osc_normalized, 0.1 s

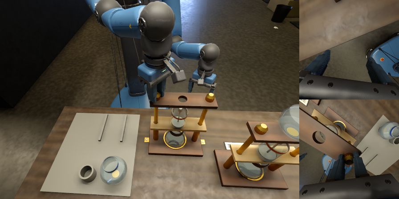R 694 43 292, 0 0 -100, 57 -82 0, 25. L 522 300 78, 9 0 -100, -71 -70 -6, 94. Base. Camera 1035 -22 648, -67 9 -74, 15 99 -2

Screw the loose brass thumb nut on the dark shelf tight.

[0.000, 0.000, 0.000, 0.000, 0.000, 0.310, 0.14, 0.000, 0.000, 0.000, 0.000, 0.000, 0.000, -1.00, 0.000, 0.000, 0.000]
